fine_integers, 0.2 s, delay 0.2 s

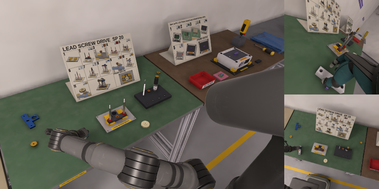R 483 227 44, 25 8 -97, 29 -96 0, 24, tips 13 14 105, 13 65 106, 5 36 63. Base. Camera -50 362 788, 57 -49 -66, -59 -80 9
48327,22733,4416,-30439,-4476,-4044,2417,1251,1392,10464,1290,6493,10569,515,3645,6346,0,0,0

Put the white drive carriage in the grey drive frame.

48329,22718,4415,-30437,-4477,-4043,8060,1246,-1054,10345,1749,8785,10471,353,8612,10511,14,-2,-1
